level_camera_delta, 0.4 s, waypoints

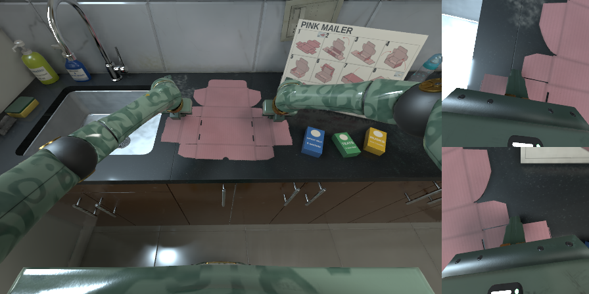R 207 529 533, 2 87 49, 100 0 -5, 0. L -158 529 545, 1 86 50, 100 0 -3, 0. Base. Head 0 54. Camera 1405, 0 81 58, 100 0 0

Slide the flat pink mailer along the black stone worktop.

R492498439500499500501 L494501435500499500501 B500500500 E500500
